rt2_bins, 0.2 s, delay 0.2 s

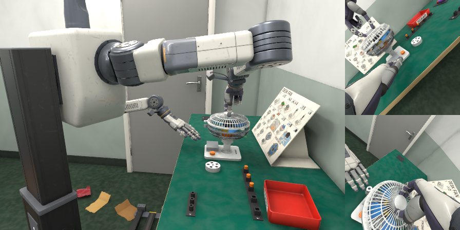R 573 -256 1073, 0 0 -100, 85 53 0, 37, tips 15 20 124, 24 73 125, 6 73 125, -9 40 61, -21 39 55. L 479 -42 907, 3 -8 -100, -35 93 -9, 29, tips 56 -104 74, 26 -141 100, 4 -153 102, -18 -145 97, -40 -122 85. Base. Camera -334 -716 1356, 72 63 -29, 65 -76 -1

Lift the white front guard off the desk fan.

0 145 155 136 128 128 128 195 128 128 128 128 128 128 128 128 128 128 129 127 128 129 127 128 128 128 128 128 128 179 128 128 128 128 128 128 128 128 128 128 128 128 128 128 128 128 128 128
